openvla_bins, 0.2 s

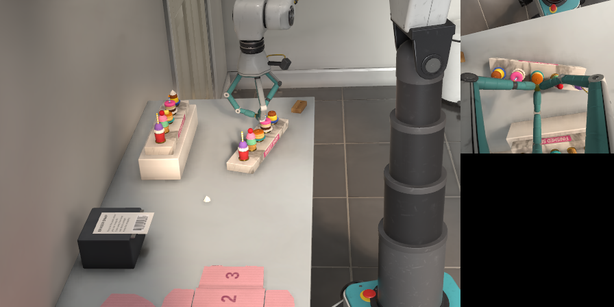R 70 -74 1954, 8 87 49, -73 38 -56, 9, tips 0 -11 167, 10 6 167, -9 5 167. Base. Camera 964, -8 -87 -49

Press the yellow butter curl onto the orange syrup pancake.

129 140 135 128 127 129 8 128 128 128 128 128 128 128 128 128 128 128 128
